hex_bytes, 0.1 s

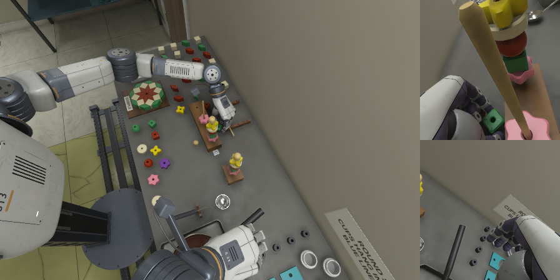R 39 495 2, 0 100 0, 93 0 37, 70, tips 15 5 124, 21 89 126, 4 90 126, -12 90 121, -28 92 108. L 30 751 442, -18 97 -18, -69 0 72, 15, tips 15 -26 124, 16 -68 125, 6 -43 74, -10 -41 66, -21 -39 60. Camera 773, -1 89 45, 100 1 0

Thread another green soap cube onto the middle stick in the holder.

800800800800800800456800800800800800800800800800800800800800800800800800800800800800DDA8008158018007E3802800800800800800800800800800
